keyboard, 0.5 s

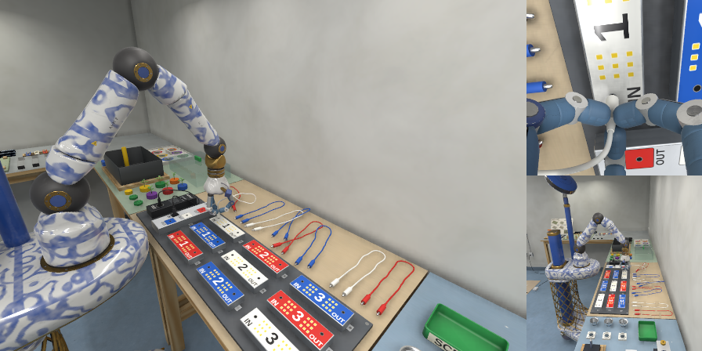R -162 482 824, -2 100 0, -100 -2 -9, 7, tips 0 -12 133, 7 4 132, -11 7 131. Base. Camera 538, 1 37 93, 100 -1 0

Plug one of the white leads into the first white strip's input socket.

> f13 x7 thumb 0 1 0 index -1 0 0 middle 2 -2 -2
